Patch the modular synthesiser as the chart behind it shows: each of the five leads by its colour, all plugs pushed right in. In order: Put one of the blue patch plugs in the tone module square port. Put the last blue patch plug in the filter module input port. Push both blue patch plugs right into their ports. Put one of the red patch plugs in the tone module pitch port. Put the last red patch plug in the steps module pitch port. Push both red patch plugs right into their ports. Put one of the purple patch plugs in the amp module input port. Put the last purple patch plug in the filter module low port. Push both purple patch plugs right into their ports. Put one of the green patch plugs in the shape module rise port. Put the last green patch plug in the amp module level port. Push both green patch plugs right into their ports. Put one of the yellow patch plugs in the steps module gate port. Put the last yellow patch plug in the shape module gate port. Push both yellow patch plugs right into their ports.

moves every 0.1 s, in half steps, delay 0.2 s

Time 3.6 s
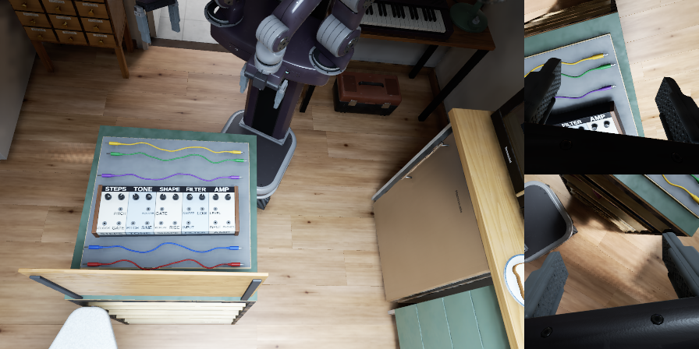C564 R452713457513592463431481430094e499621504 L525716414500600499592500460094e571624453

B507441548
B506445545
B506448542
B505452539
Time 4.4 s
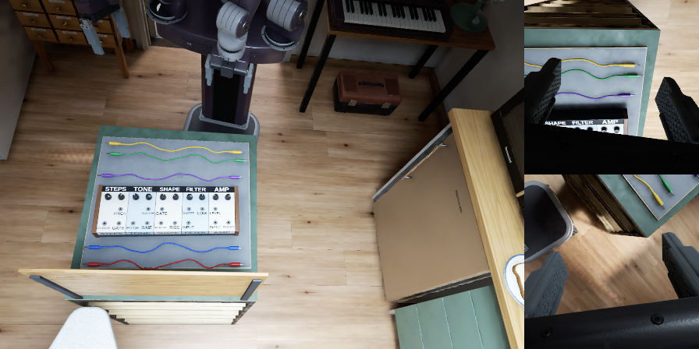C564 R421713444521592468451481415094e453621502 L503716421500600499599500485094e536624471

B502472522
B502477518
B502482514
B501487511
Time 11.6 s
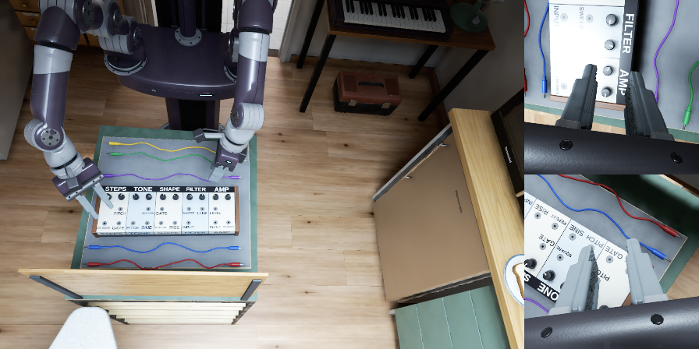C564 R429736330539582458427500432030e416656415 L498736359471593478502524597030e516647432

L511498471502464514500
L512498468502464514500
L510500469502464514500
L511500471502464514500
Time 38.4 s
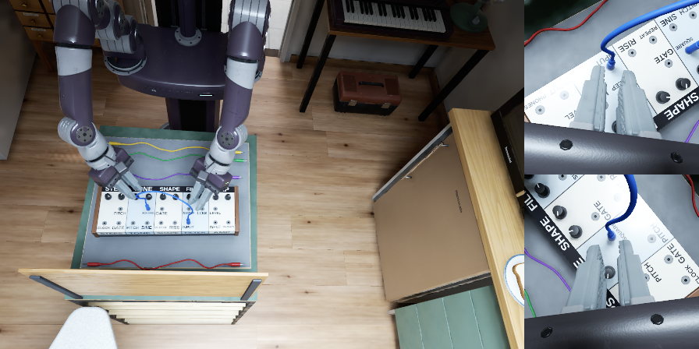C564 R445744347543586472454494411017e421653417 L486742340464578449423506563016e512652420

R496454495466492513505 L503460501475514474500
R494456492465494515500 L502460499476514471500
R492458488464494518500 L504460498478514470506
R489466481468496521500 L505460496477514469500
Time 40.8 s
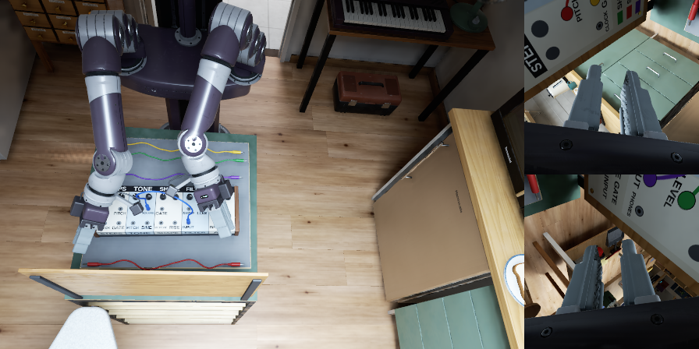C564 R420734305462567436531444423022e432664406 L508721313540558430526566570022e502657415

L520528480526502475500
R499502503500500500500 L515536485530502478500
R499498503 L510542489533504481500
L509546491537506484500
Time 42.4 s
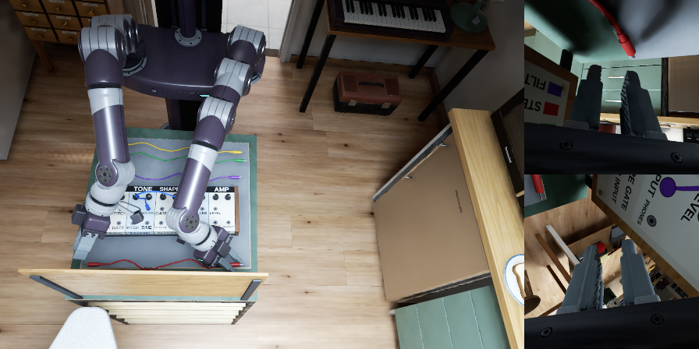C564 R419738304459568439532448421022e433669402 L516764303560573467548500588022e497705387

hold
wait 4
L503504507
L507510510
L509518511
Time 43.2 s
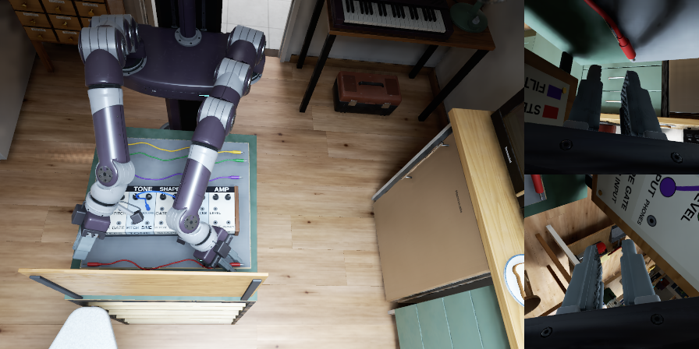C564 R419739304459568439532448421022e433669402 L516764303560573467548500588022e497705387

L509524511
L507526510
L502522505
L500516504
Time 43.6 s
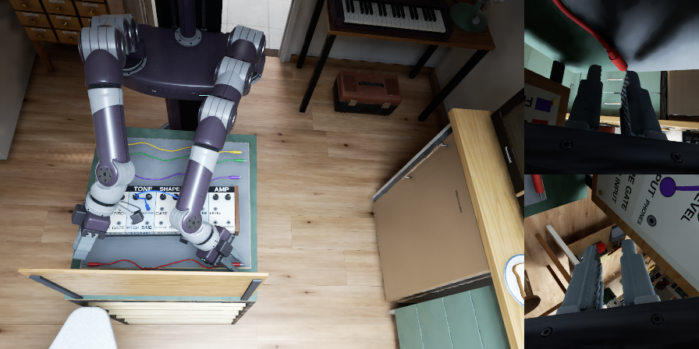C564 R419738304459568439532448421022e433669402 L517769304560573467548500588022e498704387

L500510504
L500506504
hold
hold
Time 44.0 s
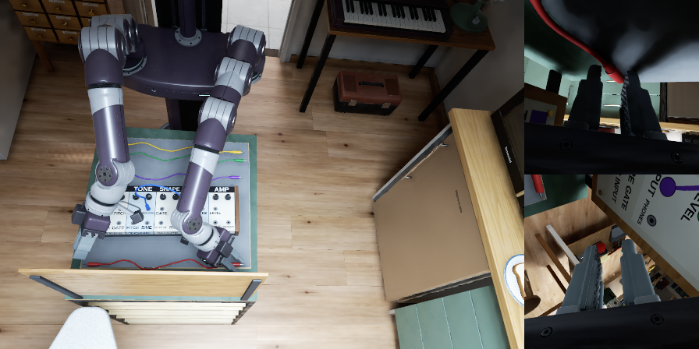C564 R419738304459568439532448421022e433669402 L517771304560573467548500588022e498706387

L499502503
L497500503
hold
hold
L498498505500500500478
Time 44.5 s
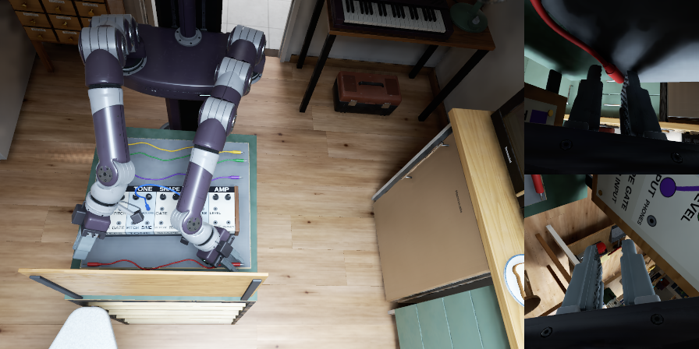C564 R419739304459568439532448421022e433669402 L517771304560573467548500588022e498706387

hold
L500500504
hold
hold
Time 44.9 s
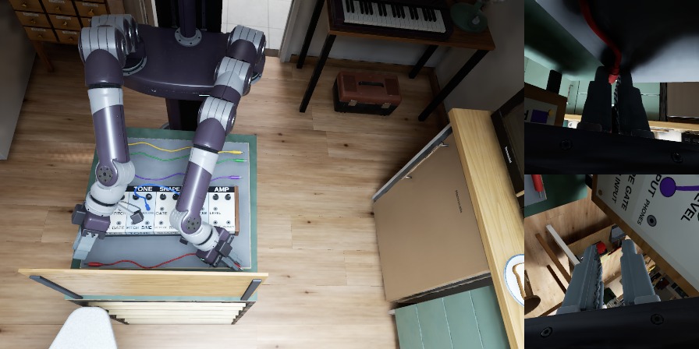C564 R419738304459568439532448421022e433669402 L517771305560573467548500588009e497705387

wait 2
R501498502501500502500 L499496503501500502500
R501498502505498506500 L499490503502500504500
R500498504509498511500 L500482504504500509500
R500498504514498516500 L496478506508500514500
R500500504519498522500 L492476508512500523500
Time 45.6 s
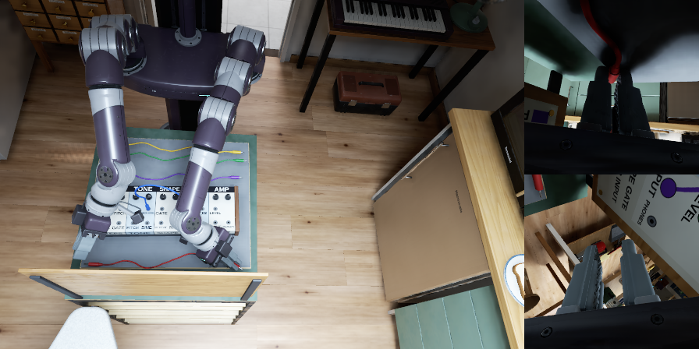C564 R419738304458568440534450420022e433669401 L517771305559574467548500588009e498705387

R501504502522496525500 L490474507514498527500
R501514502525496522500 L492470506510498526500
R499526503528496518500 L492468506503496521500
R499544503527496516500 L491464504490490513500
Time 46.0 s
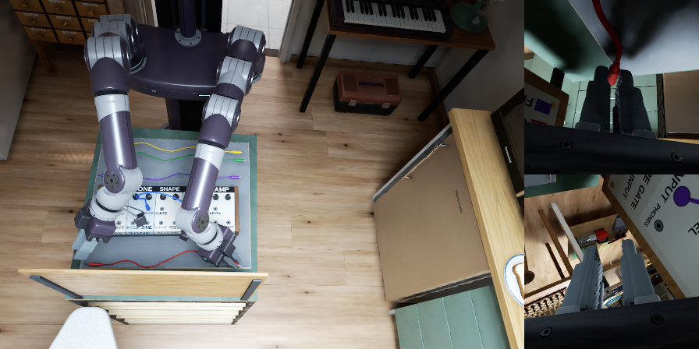C564 R419739304448569449542469415022e437676397 L515765305546585475548500588010e502702387

R500562504526496515500 L491464504481486506500
R500576504522498510500 L492470501473486503500
R499578503518498507500 L492476501469486505500
R499570503511498506500 L490482502467488508500
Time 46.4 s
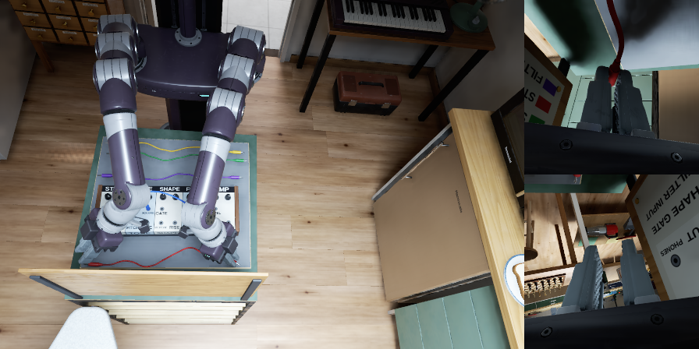C564 R419748304443572460547489412022e439685392 L514759306541587472542509590009e502695389

R499558503508500503500 L489486500466488513500
R502538504503500501500 L489492500469490518500
R502522504 L491494500470490522500
R501508502 L491494500471490524500
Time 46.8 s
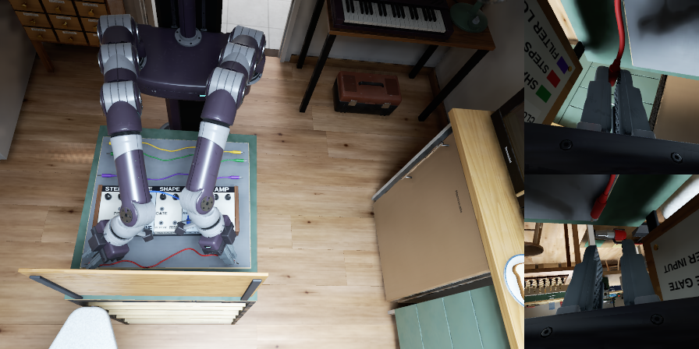C564 R418764304440573468547500412022e440700387 L511756305538580454531536588009e502681395

L492496501475492527500
L491496500478494529500
L491498500481494530500
L491498500482492534500
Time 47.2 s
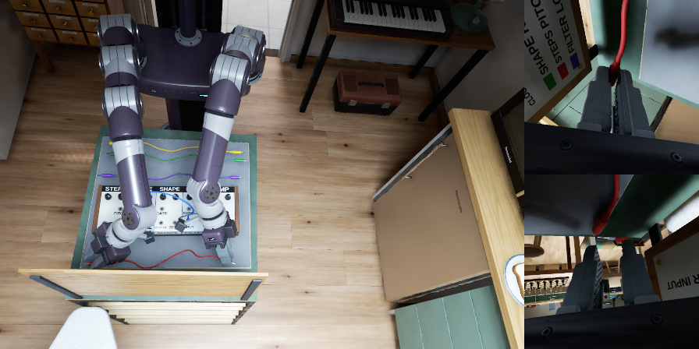C564 R419766304440573468548500412022e440700387 L509755305526576441518556581009e505675398

L492498501485492535500
L492498501488494536500
L490500502489494535500
L492502501492494536500
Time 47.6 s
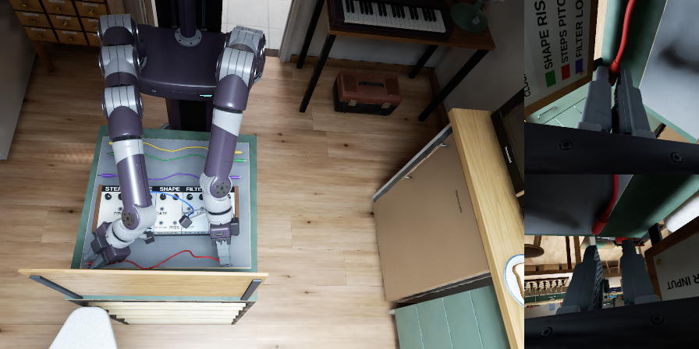C564 R419766304440573467548500412022e440700387 L507755304513574434501566575009e508673399

L492504501494494536500
L494508501496494535500
L492514501500496535500
L492522501503498531500
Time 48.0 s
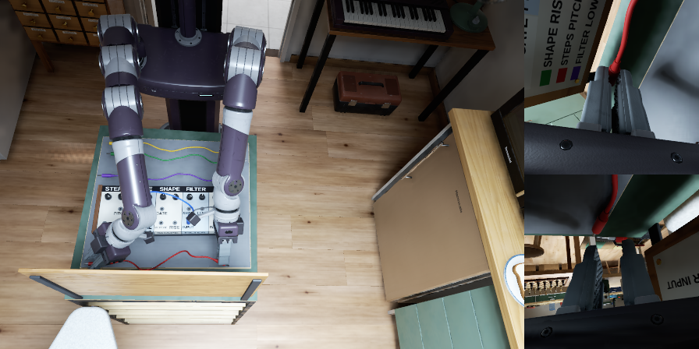C564 R419766304440573467548500412022e440700387 L506755304497571430481568570009e512672400

L493528503506498528500
L497524503504498520500
L497516503504498514500
L497508503
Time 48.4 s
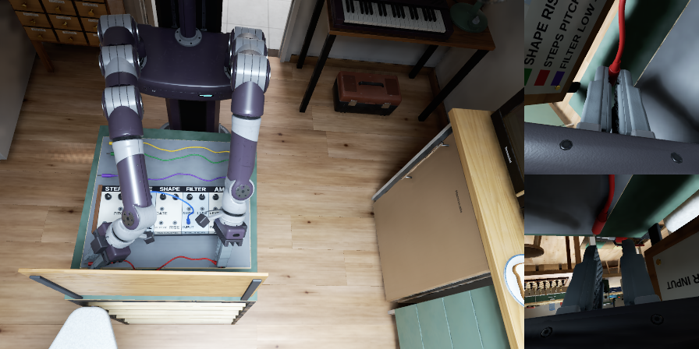C564 R419766304440573467548500412022e440700387 L504760304483570431464561571009e516675397

hold
hold
hold
hold
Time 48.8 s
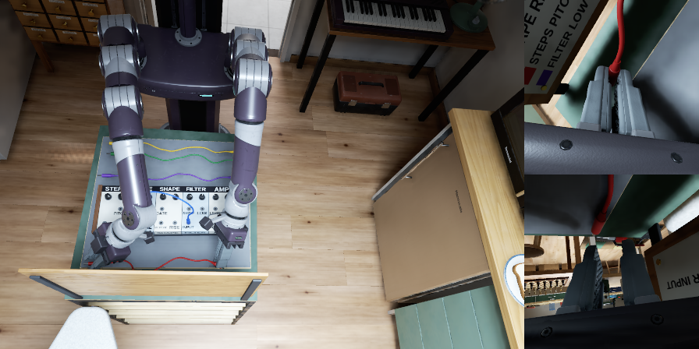C564 R419766304440573467548500412022e440700387 L504762304479571432460557572009e517676396

hold
R497498503 L499500503
hold
hold
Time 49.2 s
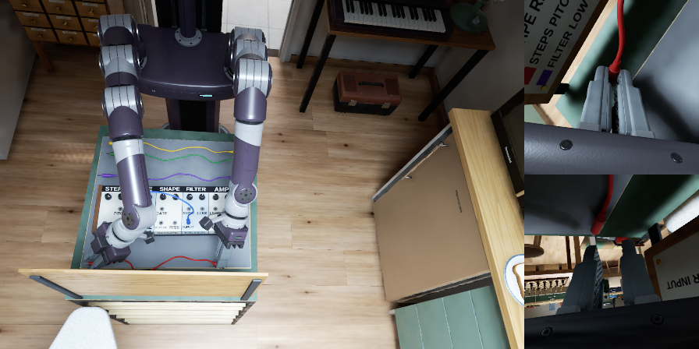C564 R419766304440573467548500412022e440700387 L504762304479571432460557572009e517676396

hold
hold
hold
hold
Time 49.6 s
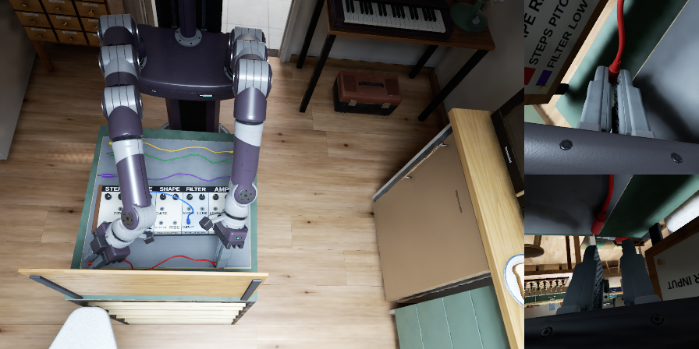C564 R418766304440573467548500412022e440700387 L504763304479571432460557572009e517677396

hold
hold
hold
R496502506500504500500
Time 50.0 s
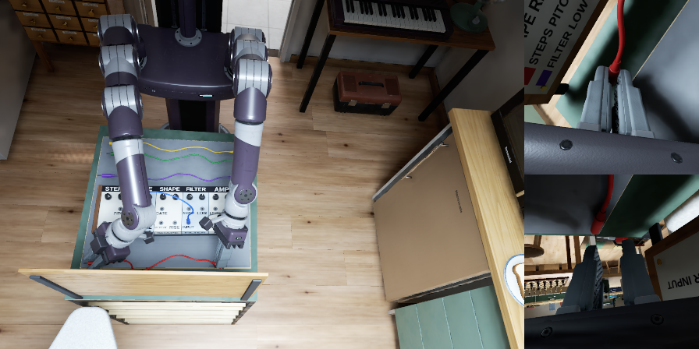C564 R418766304440573467548500412022e440700387 L504763304479571432460557572009e517677396

R495510509500508500500
R494518511500510500500
R492524512500510500500
R493524510500508500500
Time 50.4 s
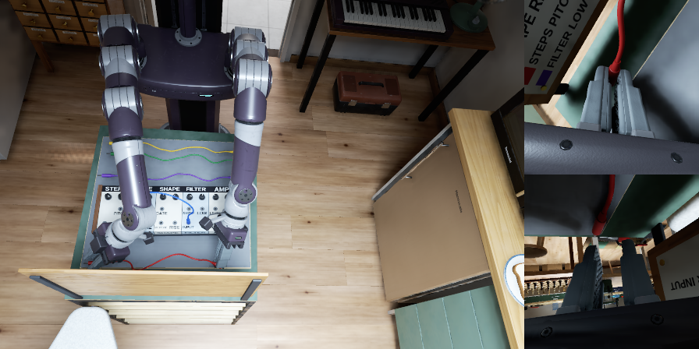C564 R418767305439573469545500411022e440702387 L504763304479571432460557572009e517677396

R496524506
R499516503
R499510503
R499504503
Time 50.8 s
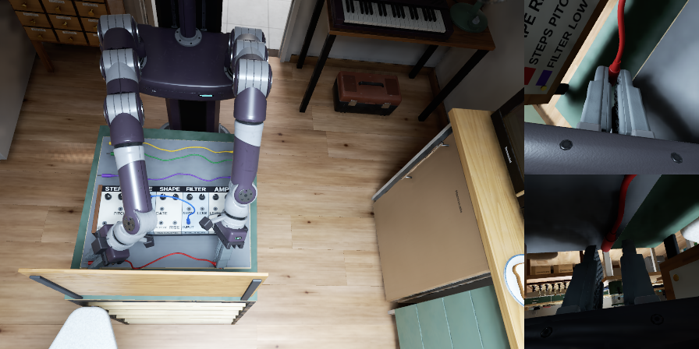C564 R417772306437573473540500408022e440706386 L504763304479571432460557572009e517677396

hold
hold
hold
hold
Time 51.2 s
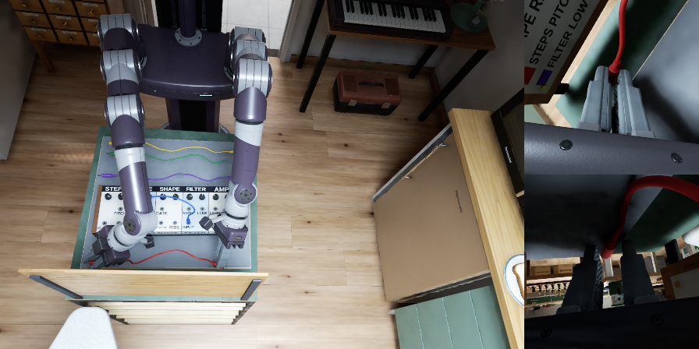C564 R417773306437573472540500408022e440707386 L504762304479570432460557572009e517677396

hold
hold
R499500503
R498498501499500498478
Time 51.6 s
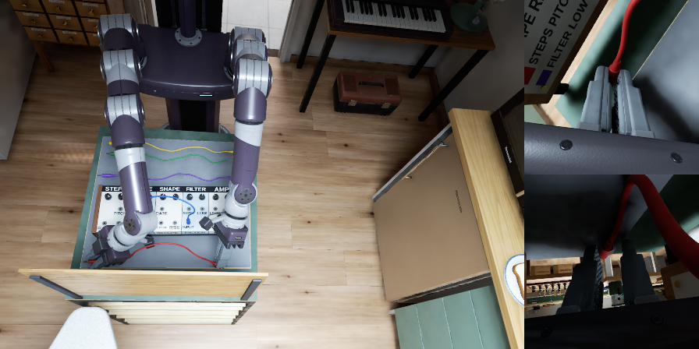C564 R417773306437573472540500408022e440708386 L504763304479570432460557572009e517677396

hold
hold
R497498503500500500500
hold
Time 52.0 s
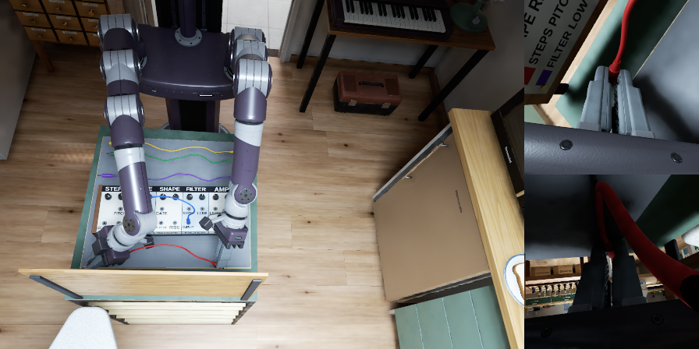C564 R417773306438573472540500408009e440707386 L504763304479571432460557572009e517677396

hold
R500496504
R500490504
R499478503
R499460503
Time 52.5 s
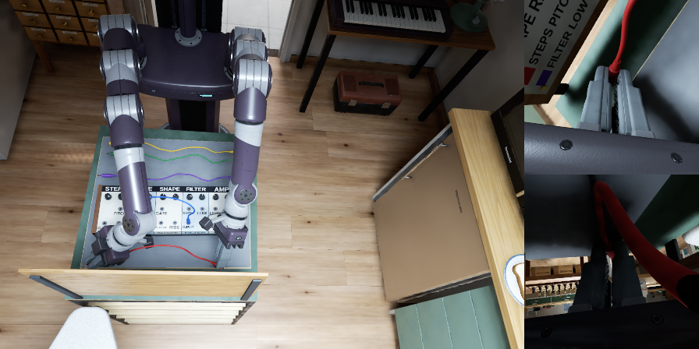C564 R417773306438573472540500408009e440707386 L504763304479571432460557572009e517677396

R500440504497500499500
R501420506493500499500
R501408506490500498500 L500496504
R501402508488500497500 L498490505498500501500
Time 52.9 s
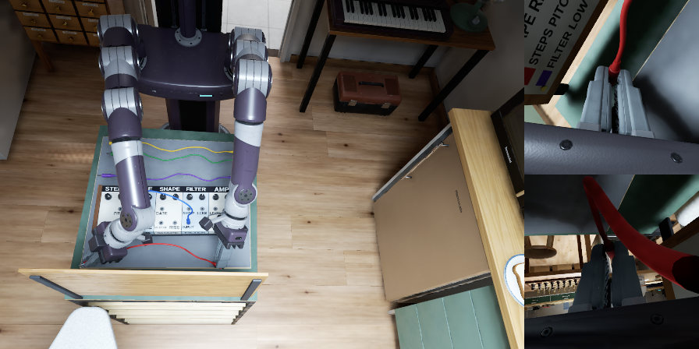C564 R417762306438573471541497409009e440698388 L504763303479571432460557572009e517677396

R500402511486500498500 L497478503
R501408513482498495500 L497462503494500501500
R504414514479498492500 L497444503492500501500
R504428520475496489500 L495432504492500501500
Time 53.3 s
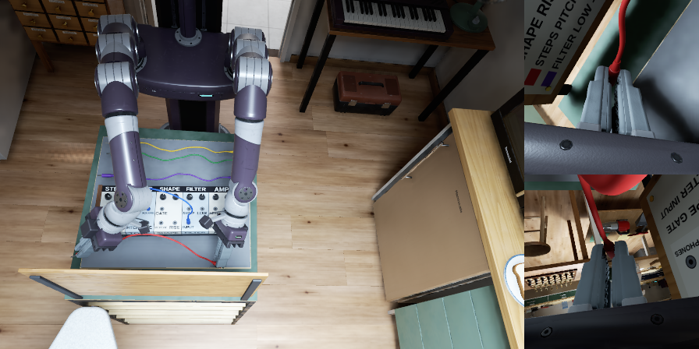C564 R417742307440571462541487410009e438681394 L504758304479569431460558571009e516674397

R507448525474494485500 L494424505490502502500
R509468531473494479500 L492422506488502503500
R510484533475494474500 L490420507488502503500
R510494533478494470500 L485422507489502505500
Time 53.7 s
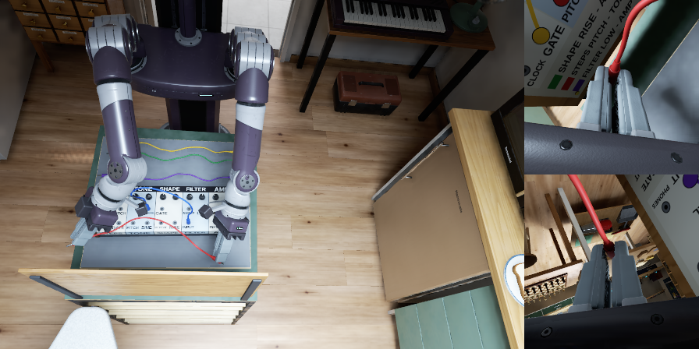C564 R419731311447568449542469415009e436669402 L503745304477564427460562567009e516668402

R509498531479494468500 L482422508489502505500
R510500528482494464500 L476426511490504507500
R510498528484496463500 L471428513491506509500
R508498527488498464500 L463438516495506513500
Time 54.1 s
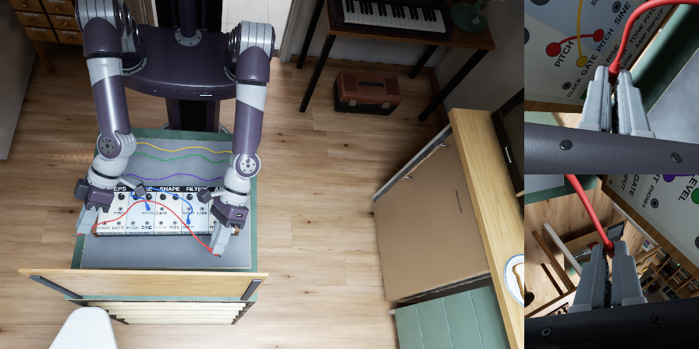C564 R421731317464568435537447424009e432658413 L500729305474558423458566563009e516661409

R508498527491498465500 L456450520498508516500
R509498525493498464500 L447466524503510516500
R510500526494498463500 L441478529506512519500
R509500525496500462500 L435490531511514519500
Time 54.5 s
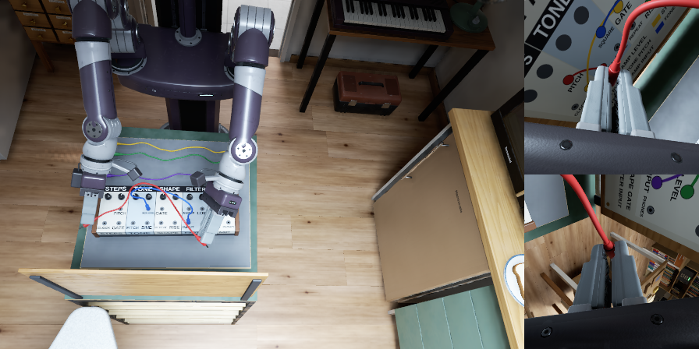C564 R423730322486568428520431430009e427652422 L490717310464553423455563564009e514655416

R507500525498500461500 L433496532513514518500
R509498525500500461500 L433498532514514518500
R509500525503500462500 L431498533514516518500
R509500525507500462500 L433498532516516517500
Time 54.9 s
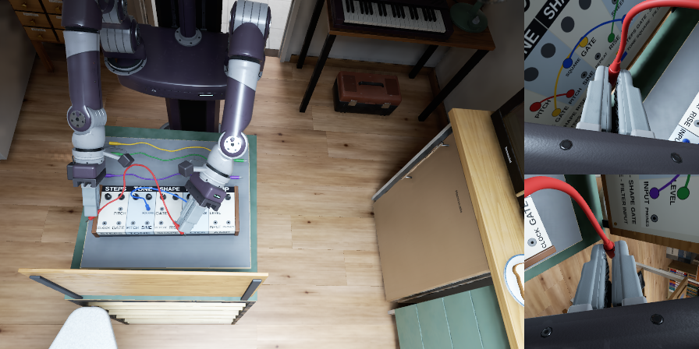C564 R425730327502568427502427432009e424650425 L478716315452553431454552572009e513654417

R509500525509500461500 L433498532518514516500
R509500525510502463500 L433498532519514513500
R509500525511502465500 L433498532518516512500
R508500523513500466500 L435502531519516509500
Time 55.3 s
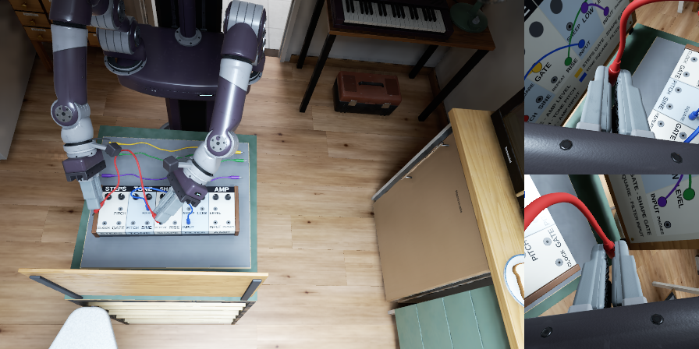C564 R427730332523568430479434428009e419648427 L462716322438556445458536584009e509655416

R508502523518500466500 L440508531519514509500
R508506523520500467500 L449520527520512506500
R508510523521498469500 L458534523519510503500
R507514521522498471500 L470548516518506501500
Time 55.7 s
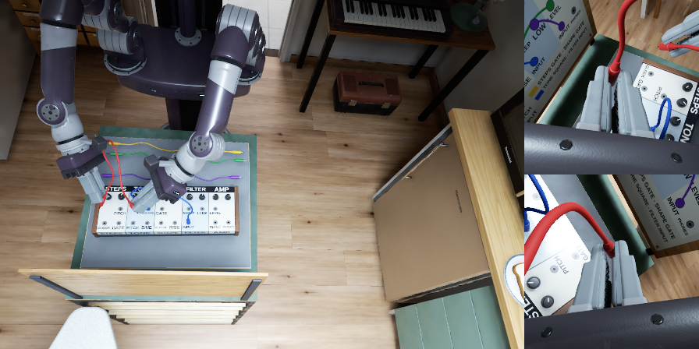C564 R429731336537568437465447423009e417648427 L451718328430558458464523591009e506657414

R507518521525498472500 L479562512517504499500
R509528520527500473500 L489568509516502497500
R508538518529498476500 L492570508514502498500
R507548516528498479500 L496570506514502498500
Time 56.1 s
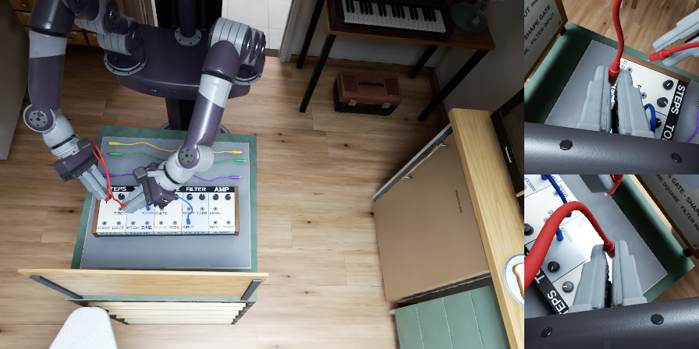C564 R430734340552568448456469415009e413651423 L445729330429564470469510594009e503662409

R506556513527498481500 L498568505512500497500
R504558509520500487500 L500558504508500499500
R503554507516500491500 L500548504506500499500
R503538507509500496500 L502530504
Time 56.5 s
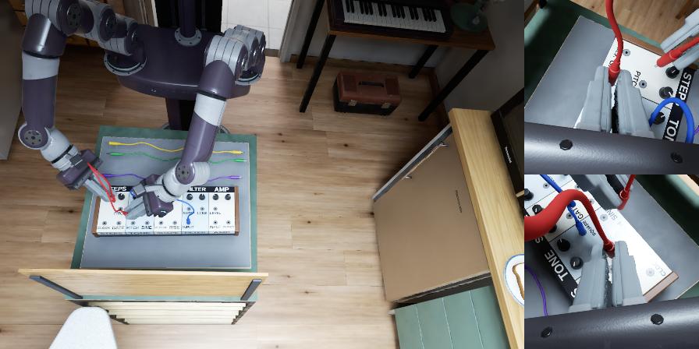C564 R431745342563568463454494411009e409657414 L444744331430568476469502595009e501669403

R502522504 L503516503
R502508504 L503504503
hold
hold
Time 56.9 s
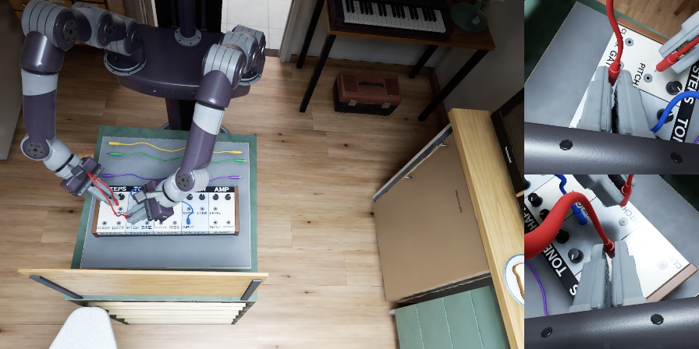C564 R431753343565568466454500411009e407663409 L444750331430568478470500595009e500673400

L501498502
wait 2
R503498501
L503498501
R503498501
R503498501
hold
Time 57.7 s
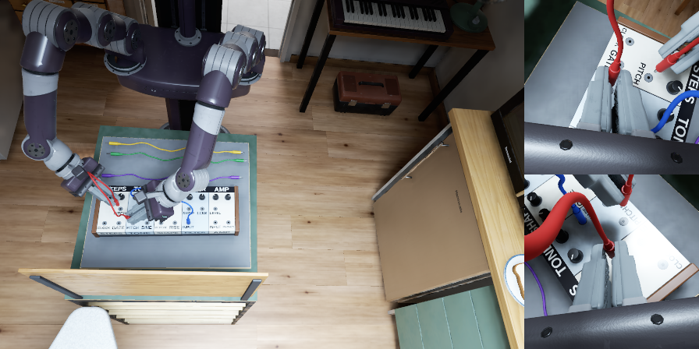C564 R432753343565568466454500411009e407663409 L444750331430568478470500595009e500674400

hold
R502500504 L502500504498500505500
R502504504 L502504505496500511500
R501508502502500499500 L502510505493500518500
R501510502 L502512505492500526500
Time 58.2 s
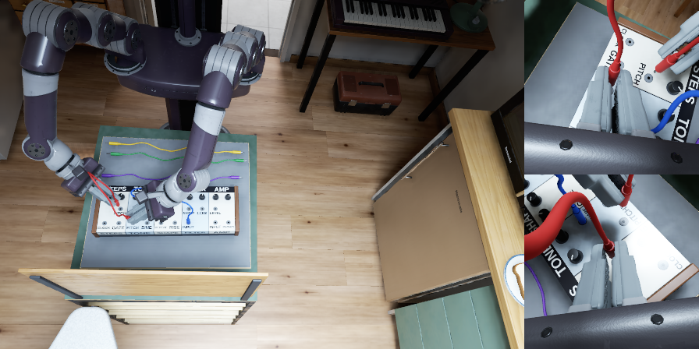C564 R432753343565568466454500411009e407663408 L443750331429566478470500595009e500674400

R501508502 L501510506491500524500
R503504501 L502506504493500518500
L502502504
R502498504
